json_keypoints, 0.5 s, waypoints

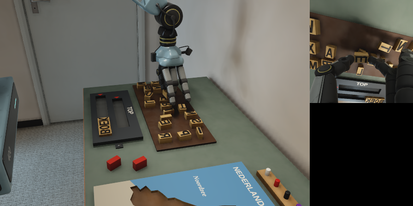R 677 334 65, 0 -4 -100, 2 -100 4, 36, tips 0 -31 176, 30 110 169, 0 28 178, -30 106 170. Camera 285 -516 536, 32 81 -50, 93 -37 1
{"arm": {"points": [676.1, 339.2, 185.1, 676.1, 362.4, 64.1, 677.4, 306.3, 66.4], "thumb": [0.0, -31.4, 175.7], "index": [30.3, 109.9, 169.0], "middle": [0.0, 28.1, 177.9], "ring": [-30.3, 106.1, 170.3]}}

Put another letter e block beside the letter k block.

{"arm": {"points": [623.8, 334.4, 185.3, 615.1, 342.1, 64.1, 646.9, 315.6, 67.2], "thumb": [0.0, -27.2, 174.8], "index": [30.3, 114.2, 165.6], "middle": [0.0, 22.9, 176.7], "ring": [-30.3, 105.8, 170.0]}}
